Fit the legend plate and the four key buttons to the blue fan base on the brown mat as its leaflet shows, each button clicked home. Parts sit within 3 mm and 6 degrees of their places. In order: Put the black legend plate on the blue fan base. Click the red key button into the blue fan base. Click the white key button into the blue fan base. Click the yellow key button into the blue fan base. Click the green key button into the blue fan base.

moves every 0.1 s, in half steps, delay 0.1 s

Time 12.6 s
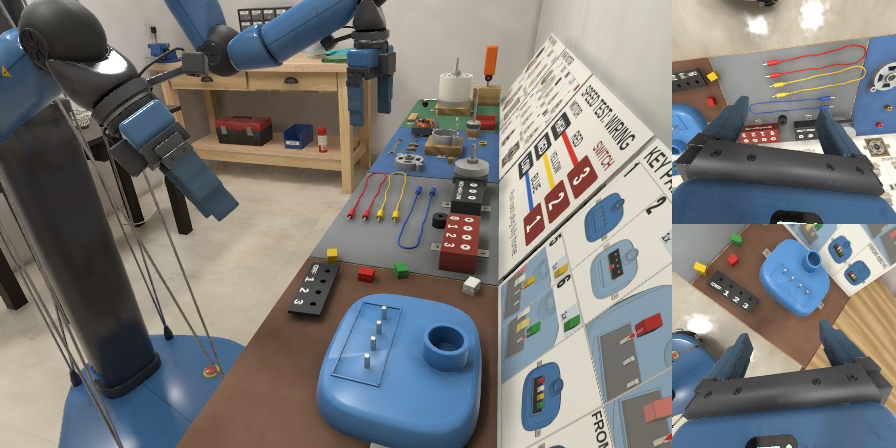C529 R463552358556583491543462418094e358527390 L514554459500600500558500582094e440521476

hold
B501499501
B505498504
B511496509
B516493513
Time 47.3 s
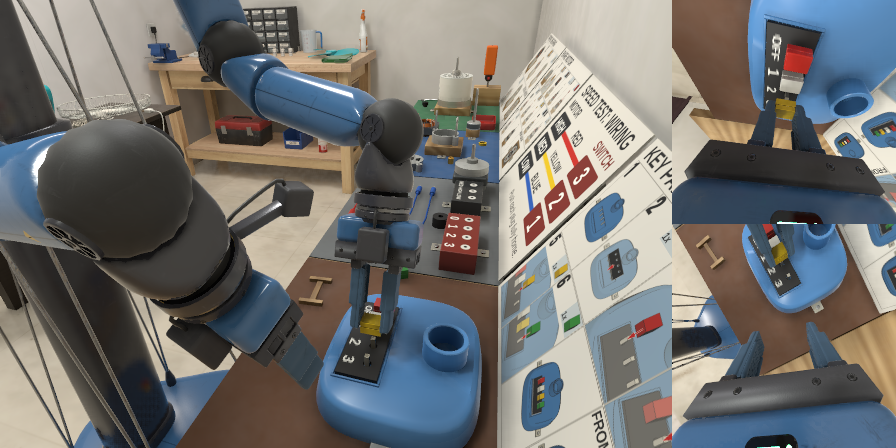C529 R483573320525591533579500439061e402529345 L506587345488592463595500468026e458517422

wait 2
L500504500
L501510498
L501512498
L501512498501500498500
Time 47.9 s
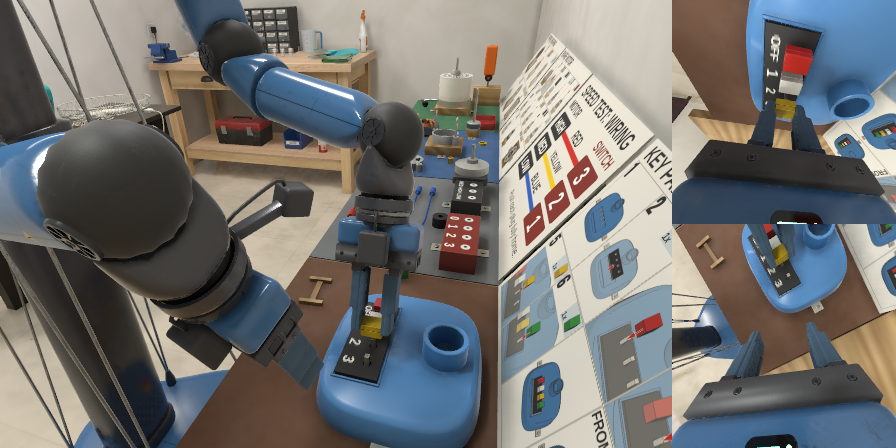C529 R483573320525591533579500439061e402529345 L506588345488592463595500468026e458516421

L500512500
L500510500
hold
L500500500
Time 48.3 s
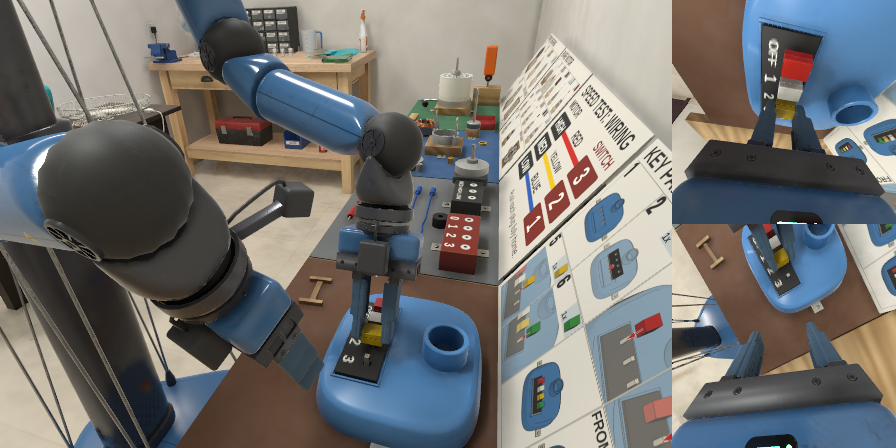C529 R483573320525591533579500439061e402529345 L506591344488592464595500468026e459516421

hold
hold
L500506500
L500512500
L500512500
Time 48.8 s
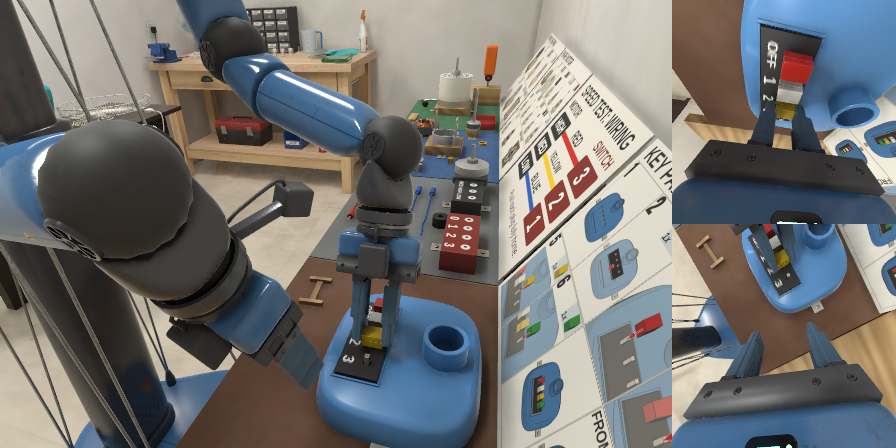C529 R483573320525591533579500439061e402529345 L506592344488592464595500468026e459515420

L499514502
L499514502
hold
L500504500
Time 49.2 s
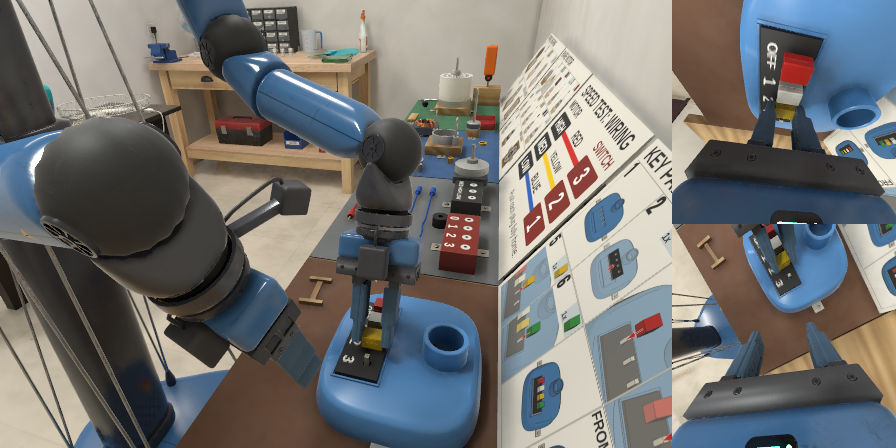C529 R483572320525591533579500439061e402528345 L506593344488592463595499468026e460515420

L499496502
hold
L499494502
hold
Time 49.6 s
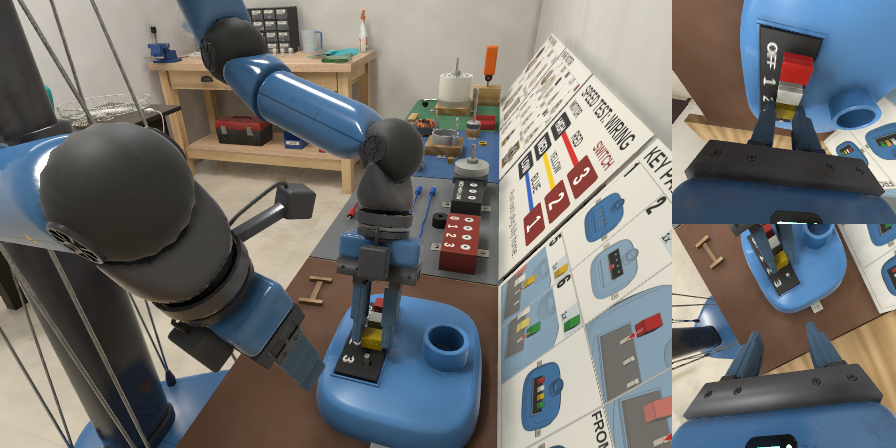C529 R484573320525591533579500439061e402529345 L506593344488592464595500468026e459515420

hold
L500496500500500500516
L500498500
hold
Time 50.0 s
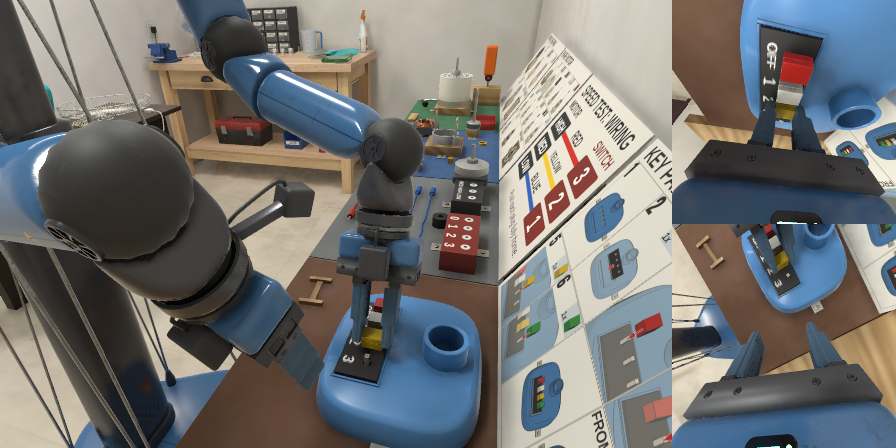C529 R484573320525591533579500439061e402529345 L506593344488593464595500468026e459515420

hold
hold
hold
hold
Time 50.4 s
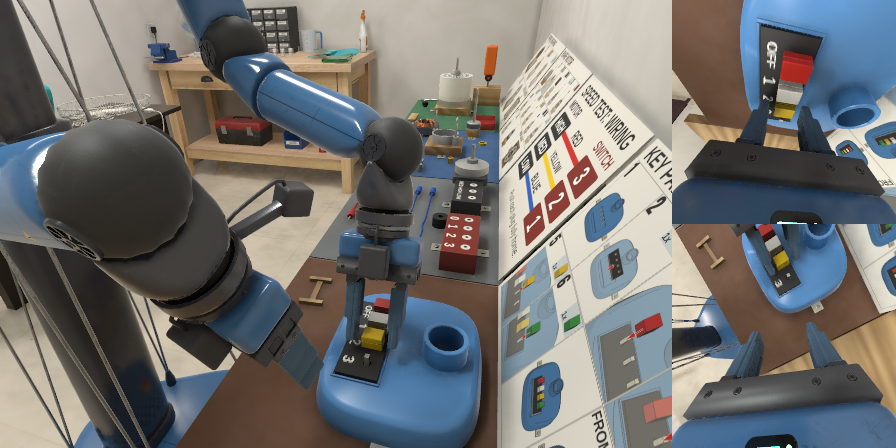C529 R483573320525591533579500439061e402529345 L506592344488592464595500468042e459515420

hold
L499486502
L501472506500498500500
L506464521500490500500
L513460538500478500500
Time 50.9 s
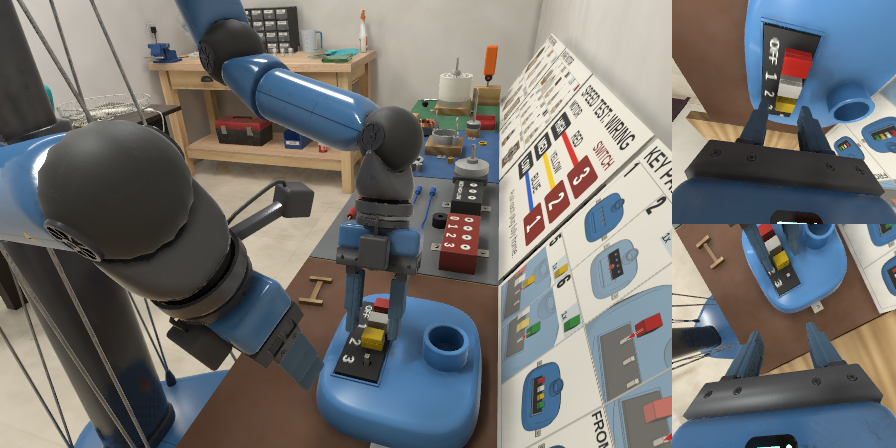C529 R483573320525591533579500439061e402529345 L506588345489592464595500470042e458516421

L517472549500460500500
L517484552499446502500
L517492552497442500500
L518496554498442499500
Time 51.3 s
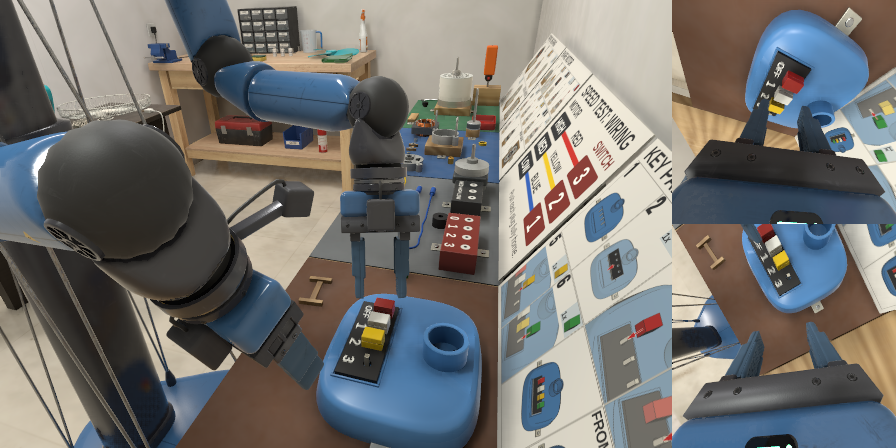C529 R483573320525591533579500439061e402529345 L510583356501592461600500502042e451522431

L518500554500442500500
L517500552498442499500
L518500554498442499500
L518500554498442499500
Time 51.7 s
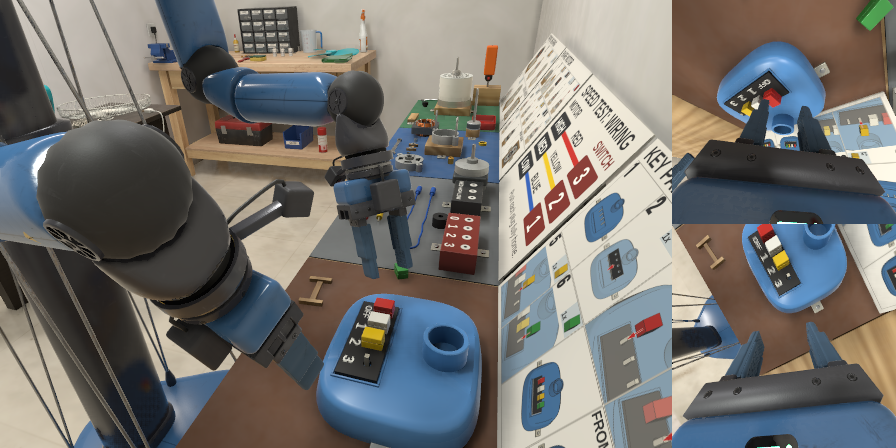C529 R483573320525591533579500439061e402529345 L514582368519592465589500546042e443526440

L518500554498442499500
L516502554500442500500
L517504552500442500500
L518506554498442499500
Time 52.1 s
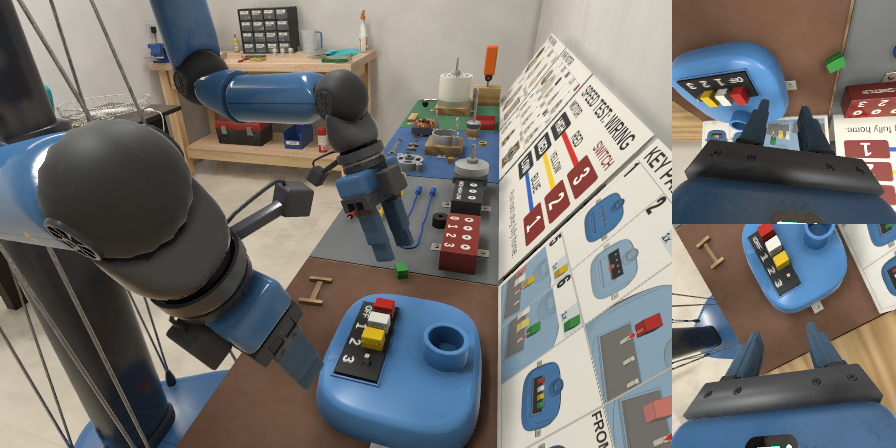C529 R483573320525591533579500439061e402529345 L518583380532591476560500580042e437528445

L517512552500440497500
L515518551501440498500
L513524547501442498500
L512532543500444497500
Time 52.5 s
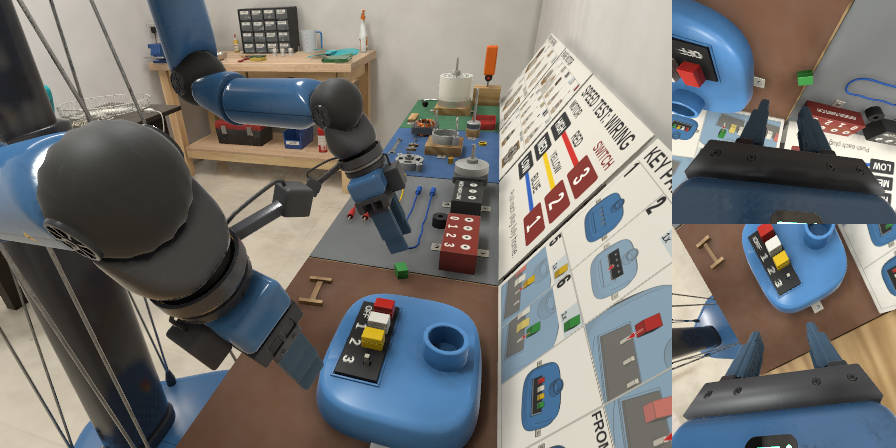C529 R483573320525591533579500439061e402529345 L522586392541591493518500598042e435529446

L509538530498456499500
L506540521500468500500
L504532514501482498500
L501520506
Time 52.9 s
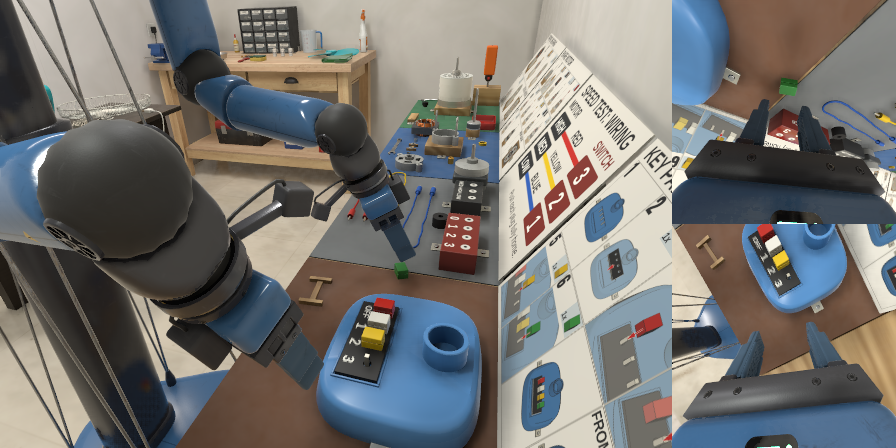C529 R483573320525591533579500439061e402529345 L524595398542591505488500599042e437528445

L499510502500500500500
L499502502
hold
hold
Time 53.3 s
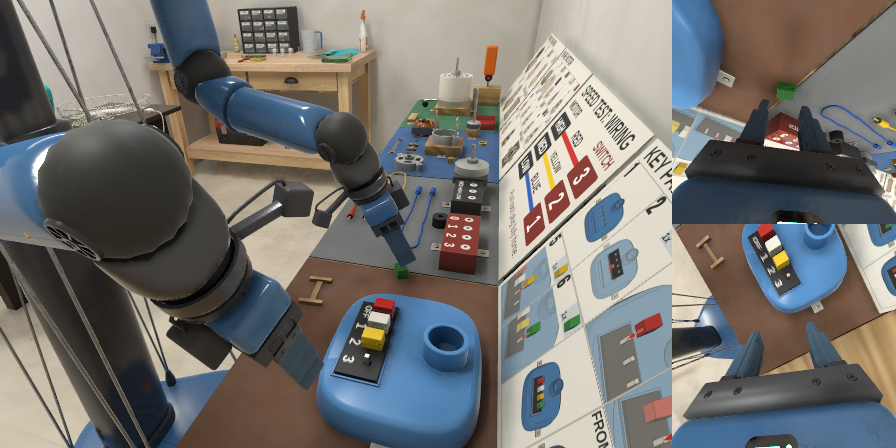C529 R483573320525591533579500439061e402529345 L524596399542590506487500599042e438528445

L500500500
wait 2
L500510500
L500520500500498500500
L502528501
L502532501
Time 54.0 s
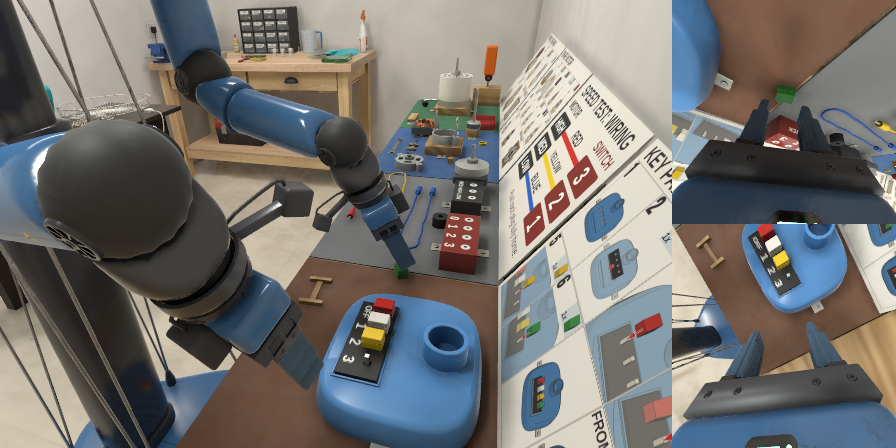C529 R483573320525591533579500439061e402529345 L524599399542590506486500599042e438528444

L500526500
L501516498
L500506500
hold
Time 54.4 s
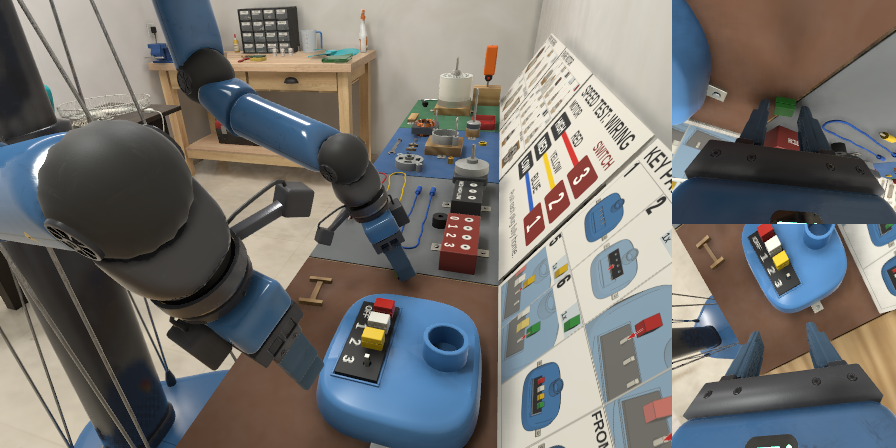C529 R483573320525591533579500439061e402529345 L524605399542590506486500599042e440528443

L500500500500500500472
hold
hold
hold
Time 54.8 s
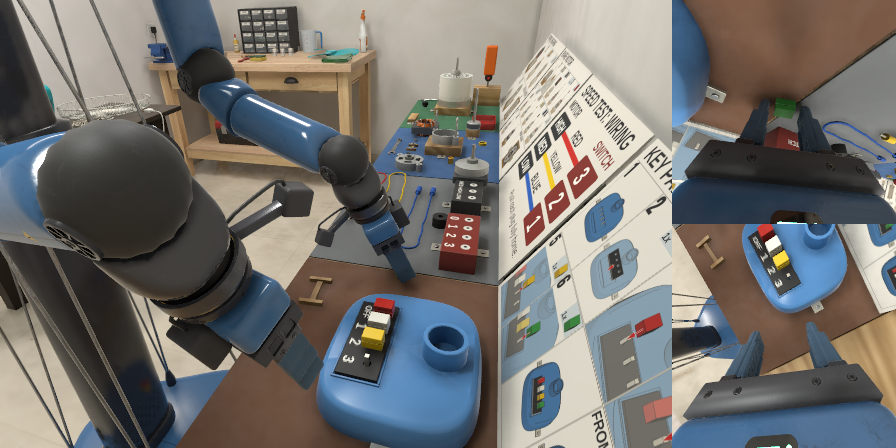C529 R483573320525591533579500439061e402529345 L524605399542590506486500599042e440528443

hold
hold
hold
hold
L498484499
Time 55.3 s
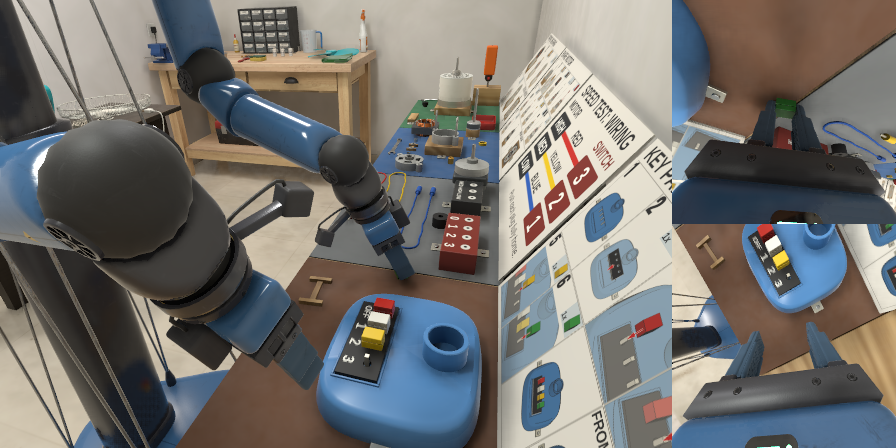C529 R483573320525591533579500439061e402529345 L524605399542590506486500599026e440528443

L498466496500502500500
L496448489500510500500
L494436482500522500500
L491438472500540500500
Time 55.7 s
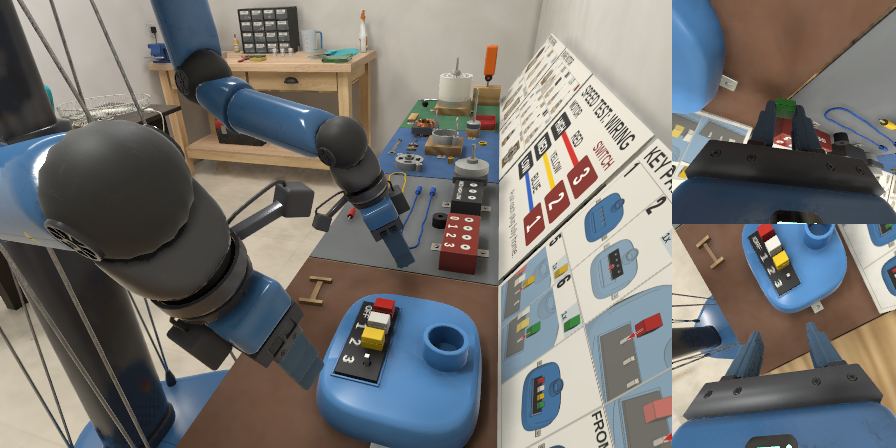C529 R483573320525591533579500439061e402529345 L524596397543590503492500600026e438528444

L491448464500554500500
L487460456499558502500
L484468446499558502500
L482476439500560500500
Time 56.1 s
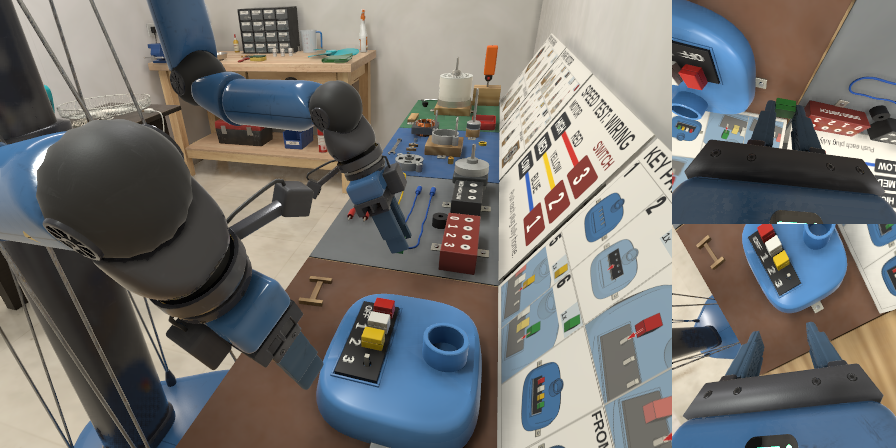C529 R483573320525591533579500439061e402529345 L521585388540591486532500595026e435529446

L481486438500560500500
L479494437500560500500
L479498437500560500500
L479498437500560500500
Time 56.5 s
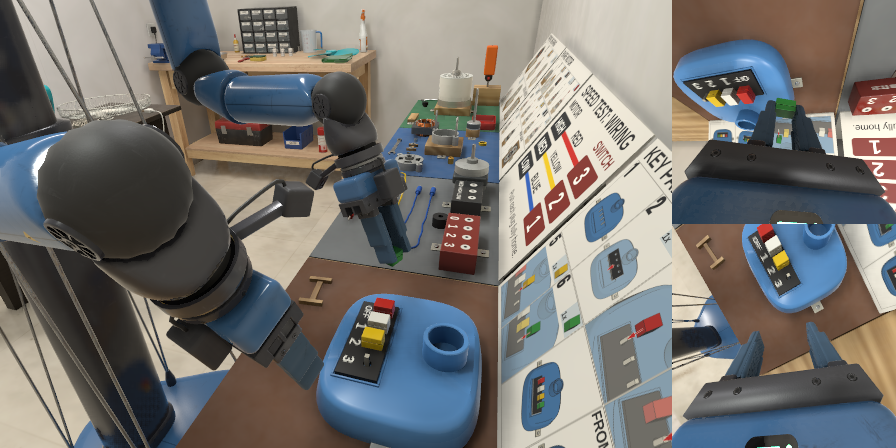C529 R483573320525591533579500439061e402529345 L516583374530591470571500570026e437528444

L478498438500560500500
L478498438499560502500
L478500438499560502500
L478500438500558500500
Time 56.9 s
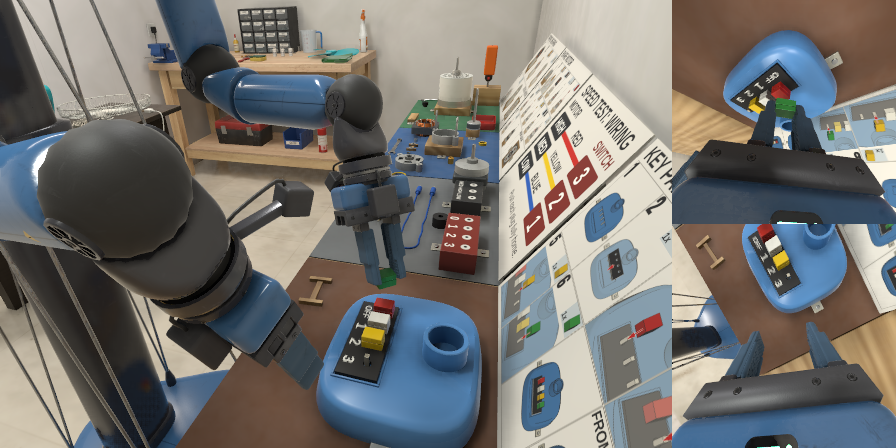C529 R483573320525591533579500439061e402529345 L512582360513591460595500531026e444526438

L478502438500558500500
L478504438500560500500
L479504440500556500500
L482508446500542500500
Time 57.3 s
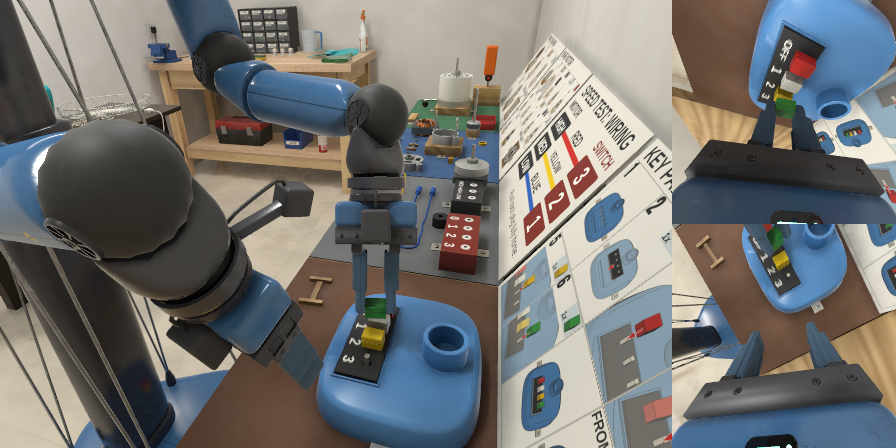C529 R483573320525591533579500439061e402529345 L507583346494591458599500486026e453521428

L484512456500528500500
L489514473500514500500
L494512485
L497506495
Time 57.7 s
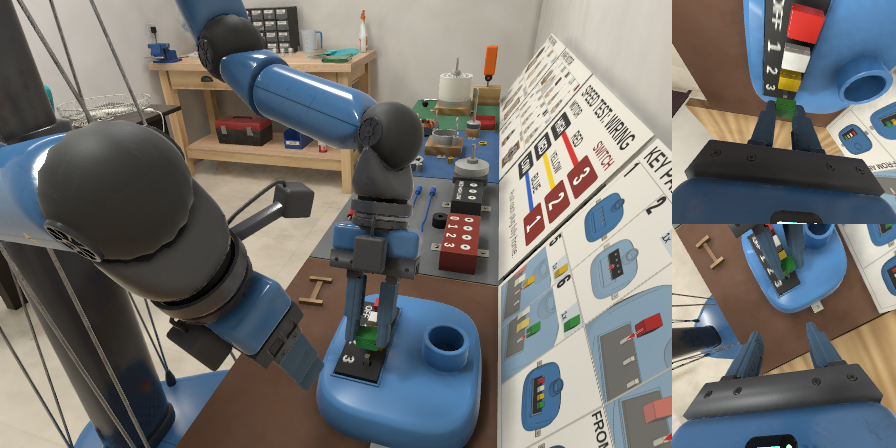C529 R483573320525591533579500439061e402529345 L504586338486591460595501468026e459515418

L501500498498500499500
L500500500
hold
hold
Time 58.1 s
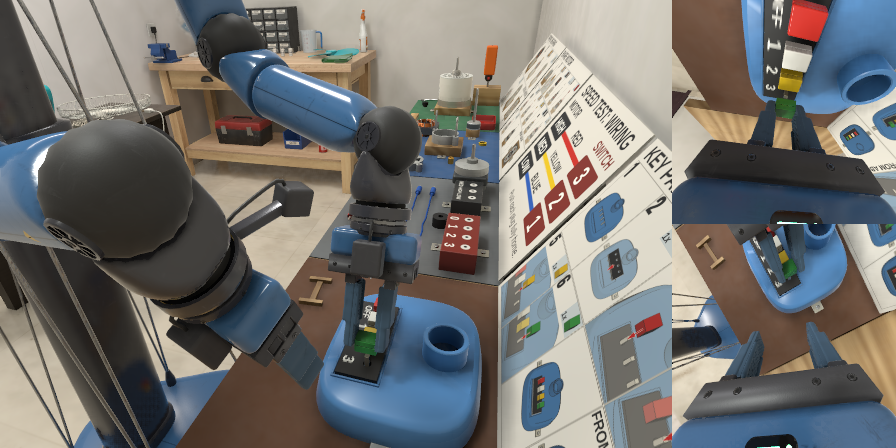C529 R483573320525591533579500439061e402529345 L504587337487591460595500468026e459514418

hold
L499504502
L499510502
L499514502
L500512500
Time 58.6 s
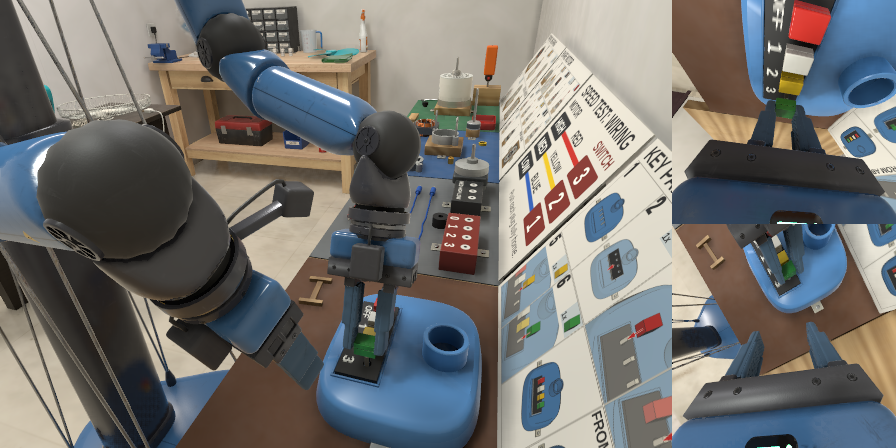C529 R483573320525591533579500439061e402529345 L503589337486591460595500468026e459514418

L500510500
L500510500
L500506500
hold
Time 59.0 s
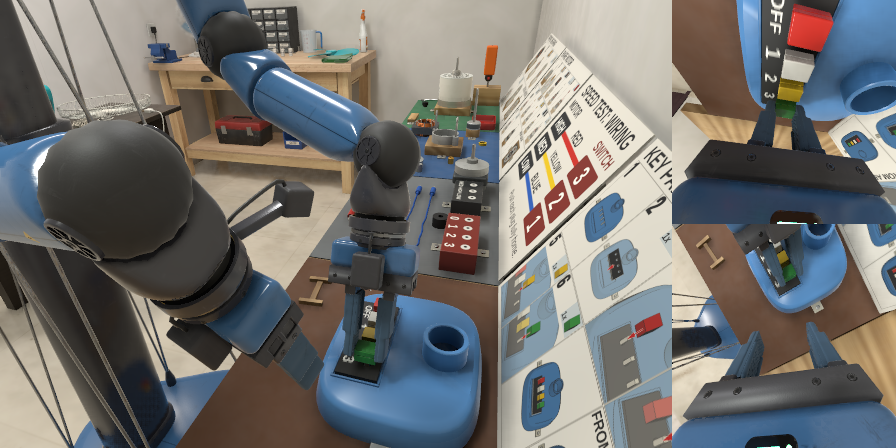C529 R483573320525591533579500439061e402529345 L504591337487591460595500468026e460513417

L499500502
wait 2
L500506500
L500512500
L499512502
L499514502
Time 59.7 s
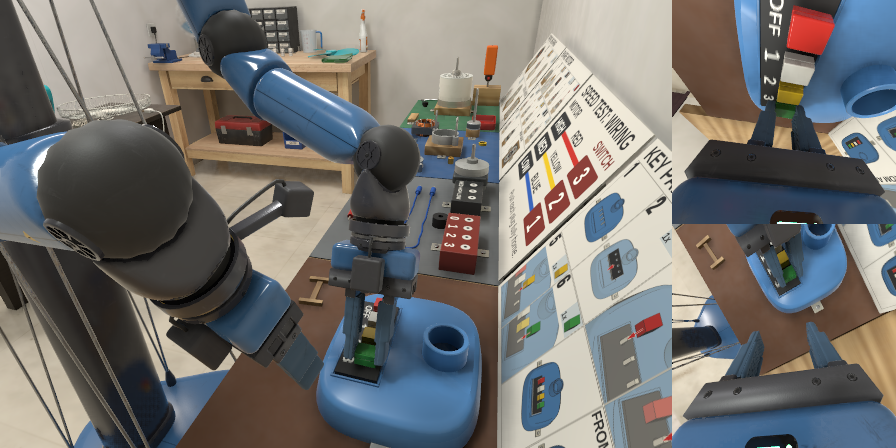C529 R483573320525591533579500439061e402529345 L504592337486590460595500468026e460513416

hold
hold
L499506502
L497496503
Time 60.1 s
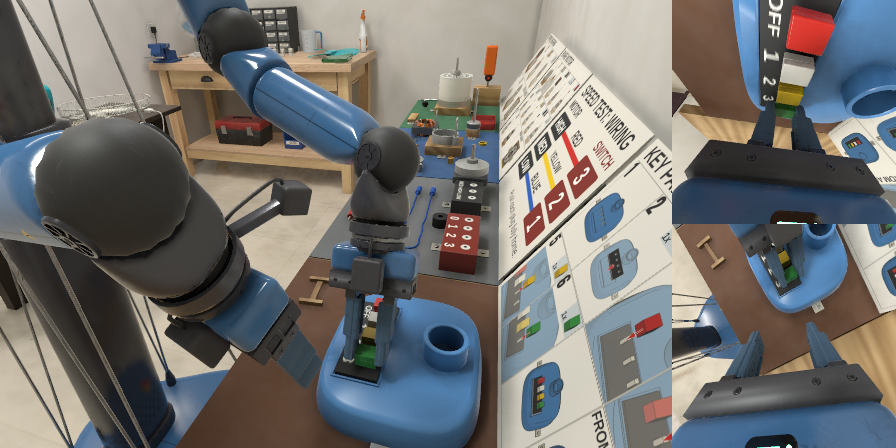C529 R483573320525591533579500439061e402528345 L504592337487590459595500468026e461512416

hold
hold
hold
L499494502
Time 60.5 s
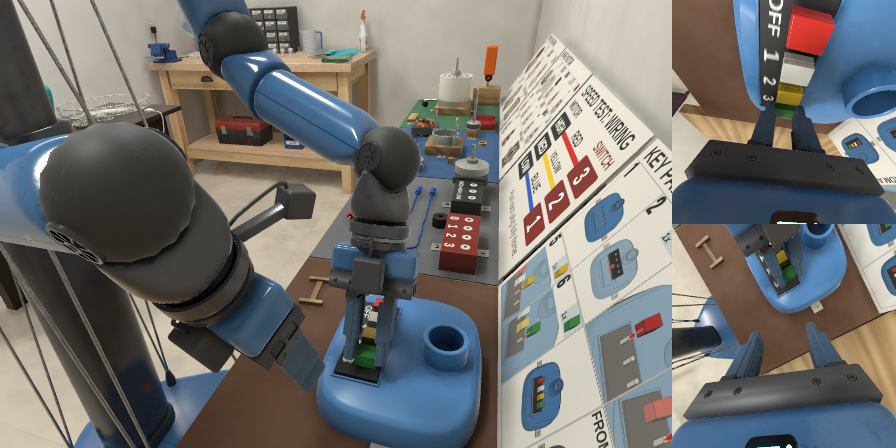C529 R484573320525591533579500439061e402529345 L504592337487590459595500468026e460513417

L499496502502500501516
hold
L500498500500500500500
hold
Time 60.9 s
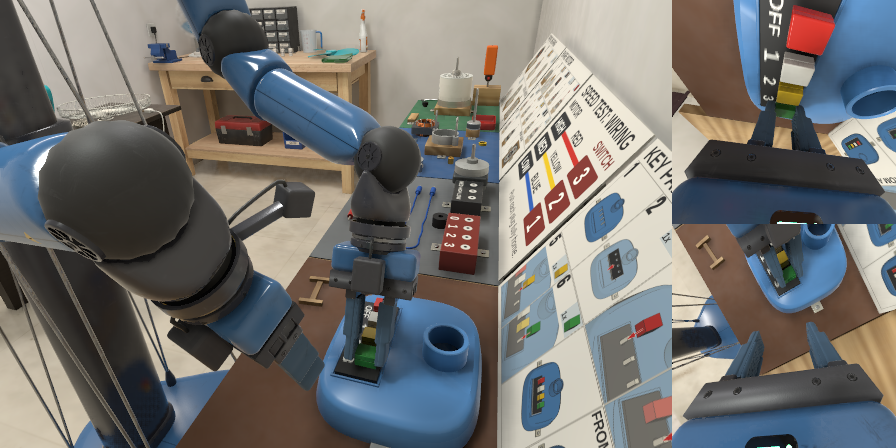C529 R484573320525591533579500439061e402529345 L504592337486591460595500468031e460513416

hold
hold
hold
hold
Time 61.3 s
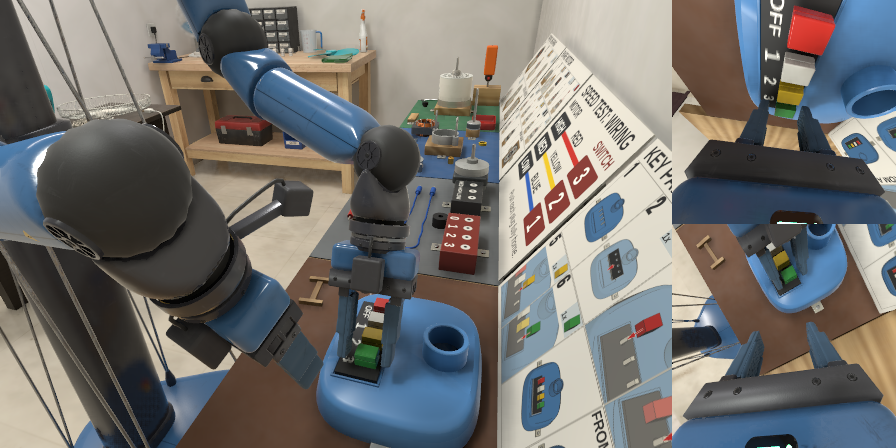C529 R483573320525591533579500439061e402529345 L504592337486591460595500468042e460513416

hold
hold
L500486500
L499470502
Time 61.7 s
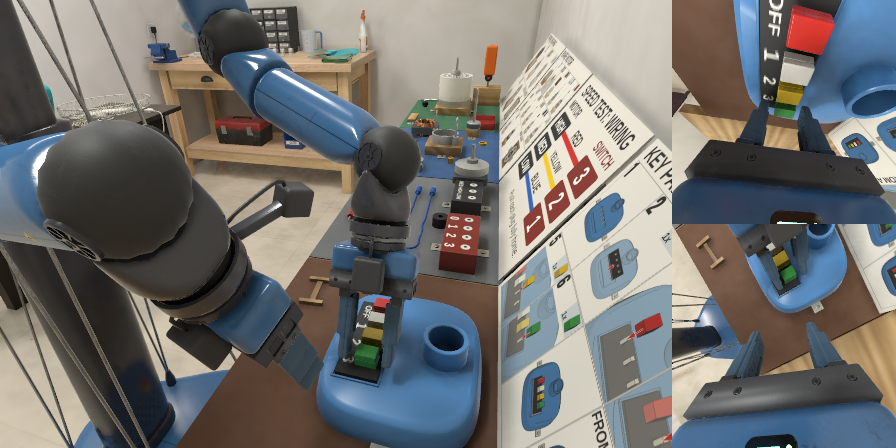C529 R483573320525591533579500439061e402529345 L504592337486591460595500468042e460513416

L494452511
L485440524
L474438545500498500500
L462446562
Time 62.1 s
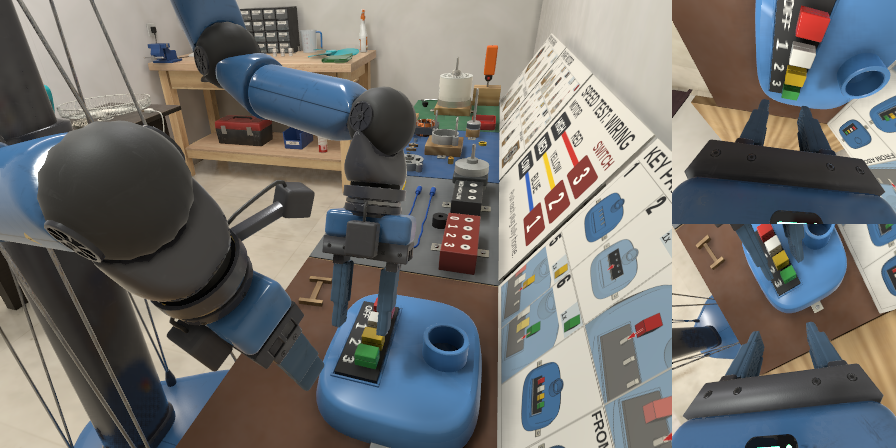C529 R483573320525591533579500439061e402529345 L502580341487591460595500469042e456517421

L461460564
L465472559
L470480550500498500500
L476486540
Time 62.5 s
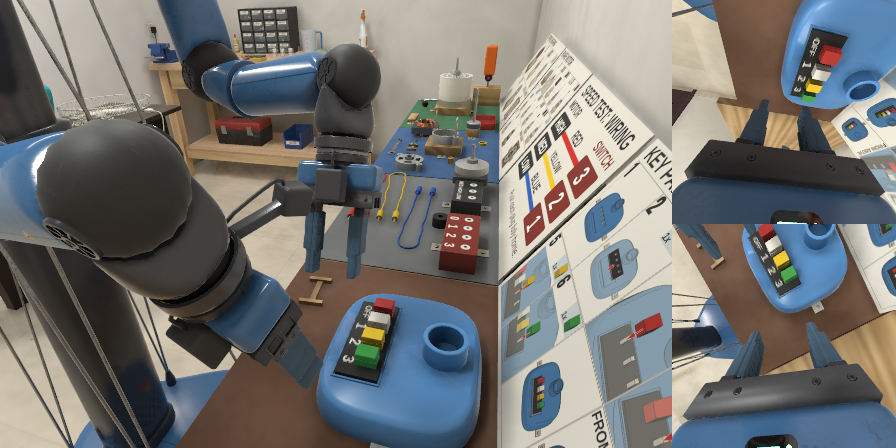C529 R483573320525591533579500439061e402529345 L494572354488591459595499470042e446524433

L483492527
L491494518
L495498509
L497500503
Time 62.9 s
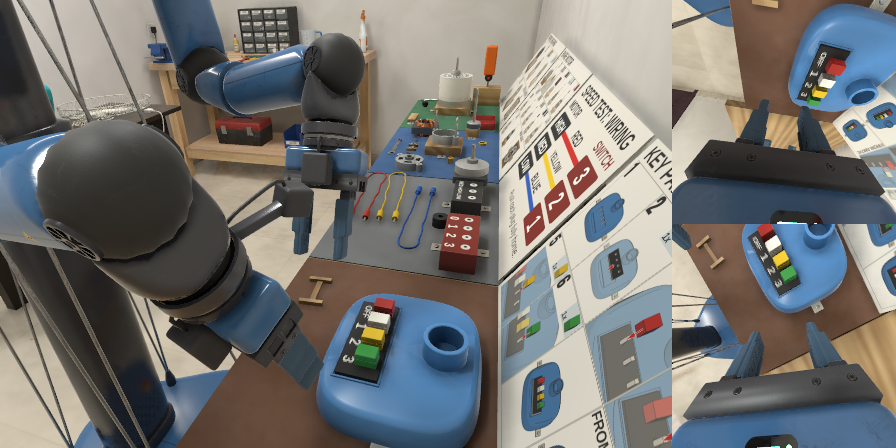C529 R483573320525591533579500439061e402529345 L491570360488591459596499470042e441527439

hold
hold
hold
hold
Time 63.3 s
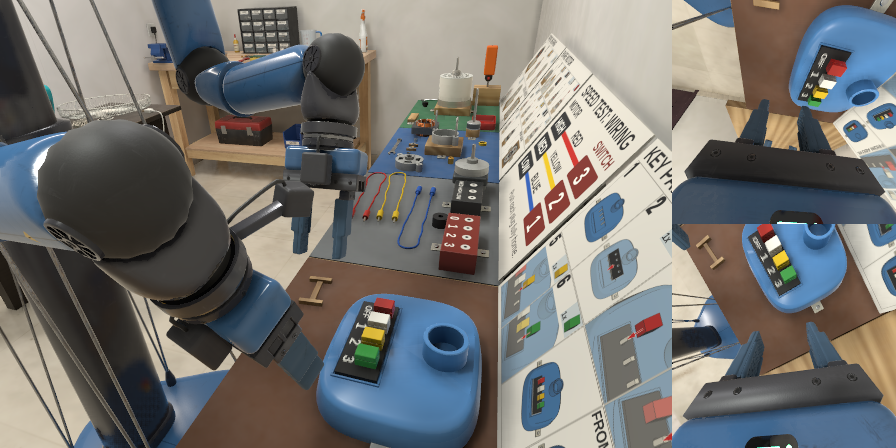C529 R483573320525591533579500439061e402529345 L490570360488591459596499470042e441527439

hold
hold
hold
hold
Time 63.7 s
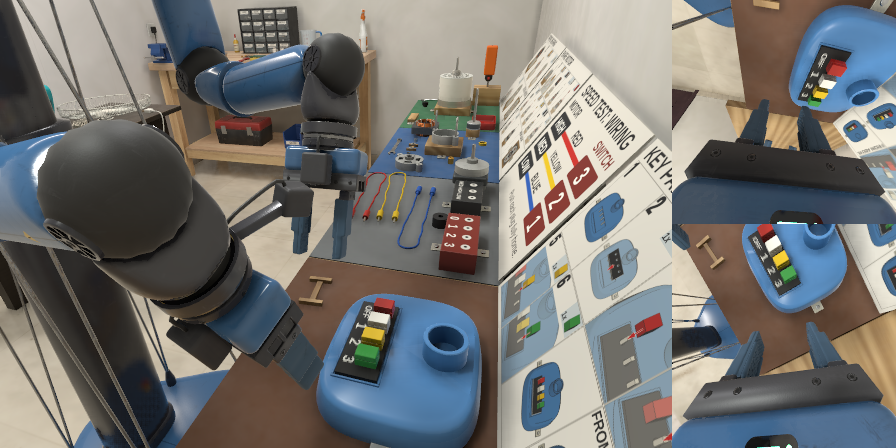C529 R483573320525591533579500439061e402529345 L490570360488591459596499470042e441527439

done
